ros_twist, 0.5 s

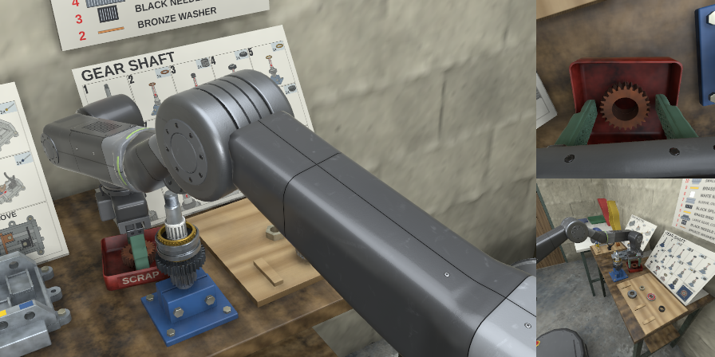R 824 105 29, 0 0 -100, -98 19 0, 68. Camera 4 316 614, 76 -42 -50, -52 -85 -6

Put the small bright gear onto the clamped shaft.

twist: {linear: {x: -0.024, y: -0.069, z: 0.120}, angular: {x: 0.00, y: 0.00, z: 0.00}}
gripper: {position: 0.068}
